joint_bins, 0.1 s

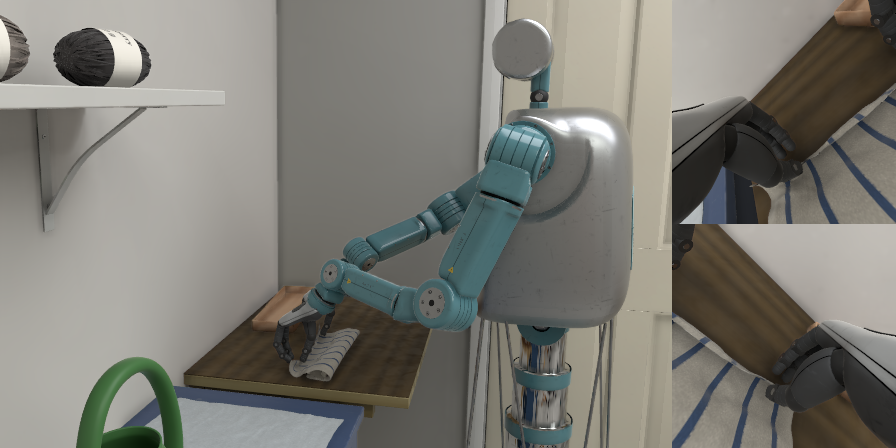R joints 53 5 -79 60 19 -53 62, 544 3 29, 0 0 -100, 99 16 0, 15, tips 15 32 124, 21 62 125, 4 62 125. L joints 20 12 -26 87 -4 -65 38, 513 184 29, 0 0 -100, -99 -16 0, 15, tips 15 -32 124, 21 -62 126, 4 -61 125. Torso joints 402. Base. Camera -151 1519 600, 39 -91 -18, -92 -39 1

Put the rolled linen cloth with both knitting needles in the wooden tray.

130 128 129 130 130 126 126 42 128 126 128 128 129 128 128 129 128 129 128 129 130 129 125 127 39 128 128 128 128 128 128 128 127 128 128 128 128 128
